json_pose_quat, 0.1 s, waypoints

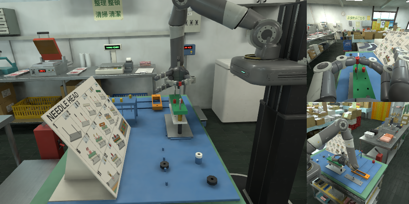R 426 37 219, 8 100 -2, 100 -8 -4, 6, tips 0 -17 158, 30 106 171, 0 12 160, -30 107 170. Base. Camera 541 902 458, 1 -94 -35, -100 0 -3
{"arm": {"position": [0.426, 0.037, 0.219], "rotation": [0.488, -0.533, -0.473, -0.504], "gripper": 0.006, "thumb": [0.000, -0.017, 0.158], "index": [0.030, 0.106, 0.171], "middle": [0.000, 0.012, 0.160], "ring": [-0.030, 0.107, 0.170]}, "base": [0.000, 0.000, 0.000]}

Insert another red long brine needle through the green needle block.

{"arm": {"position": [0.426, 0.037, 0.184], "rotation": [0.412, -0.602, -0.539, -0.422], "gripper": 0.000, "thumb": [0.000, -0.014, 0.156], "index": [0.030, 0.104, 0.172], "middle": [0.000, 0.007, 0.158], "ring": [-0.030, 0.106, 0.171]}, "base": [0.000, 0.000, -0.001]}
